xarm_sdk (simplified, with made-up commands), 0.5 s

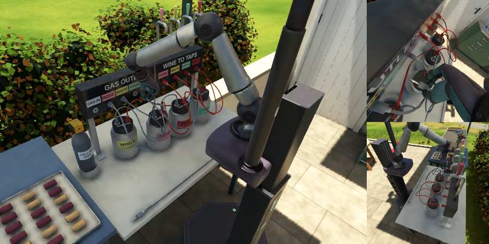R 548 146 317, 7 20 -98, -6 -98 -20, 10, tips 14 34 124, 24 60 126, 5 58 125, -10 42 56, -22 42 51. Base. Camera -287 766 993, 53 -57 -62, -70 -71 5
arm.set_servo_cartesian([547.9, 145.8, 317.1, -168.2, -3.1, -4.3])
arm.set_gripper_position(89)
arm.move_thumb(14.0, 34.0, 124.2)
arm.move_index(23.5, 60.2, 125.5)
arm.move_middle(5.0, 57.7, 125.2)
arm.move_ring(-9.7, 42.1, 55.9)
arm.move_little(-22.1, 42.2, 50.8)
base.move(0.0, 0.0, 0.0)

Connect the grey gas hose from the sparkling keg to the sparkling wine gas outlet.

arm.set_servo_cartesian([559.0, 147.4, 304.5, -168.0, -3.5, -4.1])
arm.set_gripper_position(0)
arm.move_thumb(17.7, 60.3, 113.2)
arm.move_index(21.4, 47.1, 120.6)
arm.move_middle(5.3, 46.5, 119.5)
arm.move_ring(-9.9, 41.5, 56.2)
arm.move_little(-21.8, 42.2, 50.7)
base.move(-0.1, 0.1, 0.0)
